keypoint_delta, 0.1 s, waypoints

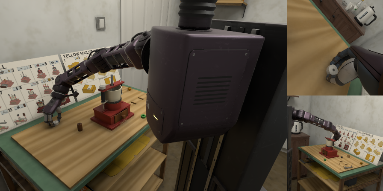R -406 497 693, -1 100 0, -40 -1 -92, 22, tips 13 20 105, 20 54 106, 5 54 106, -8 33 55, -18 33 50. Base. Camera 523, 2 43 90, 100 -5 0

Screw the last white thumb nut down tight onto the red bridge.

R500501499492500486506500516t501514497i499495499m500495498r500500498l500500498 B500500500
